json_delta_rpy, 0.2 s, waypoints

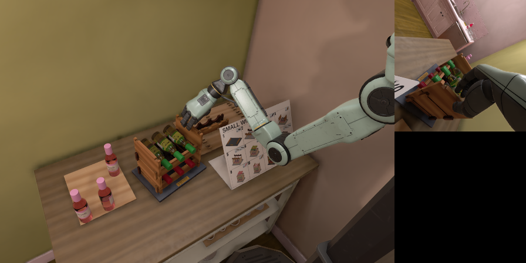R 543 329 249, 29 22 -93, -46 88 6, 22, tips 19 35 149, 31 77 150, 8 76 150, -14 49 79. Base. Camera -248 585 1012, 67 -24 -70, -29 -96 6

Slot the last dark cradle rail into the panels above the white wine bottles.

{"arm": {"position": {"x": 9.5, "y": -8.5, "z": 19.7}, "rotation": {"roll": 0.0, "pitch": 1.8, "yaw": -5.0}, "thumb": {"thumb_x": 0.1, "thumb_y": 0.1, "thumb_z": 0.0}, "index": {"index_x": 0.0, "index_y": -0.1, "index_z": 0.0}, "middle": {"middle_x": -0.1, "middle_y": 0.1, "middle_z": 0.0}, "ring": {"ring_x": 0.0, "ring_y": 0.0, "ring_z": -0.5}}, "base": {"forward": -0.1, "left": 0.0, "turn_left": 0.0}}
